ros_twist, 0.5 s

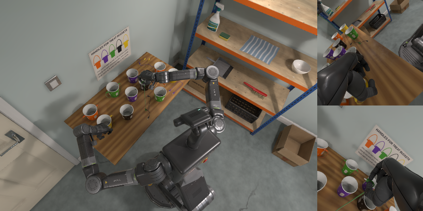R 571 -69 1126, 29 10 -95, 89 33 31, 0, tips 18 36 107, 19 54 109, 7 45 63, -10 42 57, -22 42 51. L 431 325 962, -6 -1 -100, -4 100 0, 12, tips 17 -28 107, 18 -66 107, 6 -43 74, -10 -40 66, -21 -38 59. Base. Camera -107 375 2143, 38 -36 -85, -60 -80 7

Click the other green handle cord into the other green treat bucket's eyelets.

right_twist: {linear: {x: -0.005, y: 0.000, z: 0.033}, angular: {x: 0.00, y: 0.00, z: 0.00}}
right_gripper: {position: 0.000}
right_thumb: {thumb_x: 0.000, thumb_y: 0.000, thumb_z: 0.000}
right_index: {index_x: 0.000, index_y: 0.000, index_z: 0.000}
right_middle: {middle_x: 0.000, middle_y: 0.000, middle_z: 0.000}
right_ring: {ring_x: 0.000, ring_y: 0.000, ring_z: 0.000}
right_little: {little_x: 0.000, little_y: 0.000, little_z: 0.000}
left_twist: {linear: {x: 0.000, y: 0.000, z: 0.000}, angular: {x: 0.00, y: 0.00, z: 0.00}}
left_gripper: {position: 0.012}
left_thumb: {thumb_x: 0.000, thumb_y: 0.000, thumb_z: 0.000}
left_index: {index_x: 0.000, index_y: 0.000, index_z: 0.000}
left_middle: {middle_x: 0.000, middle_y: 0.000, middle_z: 0.000}
left_ring: {ring_x: 0.000, ring_y: 0.000, ring_z: 0.000}
left_little: {little_x: 0.000, little_y: 0.000, little_z: 0.000}
cmd_vel: {linear: {x: 0.000, y: 0.000}, angular: {z: 0.000}}
